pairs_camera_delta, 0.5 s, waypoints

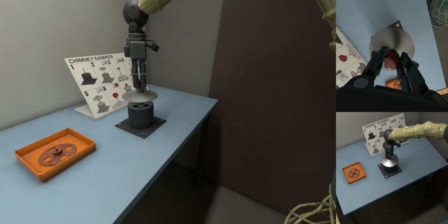R -116 -126 624, -3 89 45, 23 44 -87, 37. Camera 375, 3 -89 -45

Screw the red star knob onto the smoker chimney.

position x=+0 y=-4 z=-1 rotation rx=+1.3 ry=-25.2 rz=-12.5 grip=+19
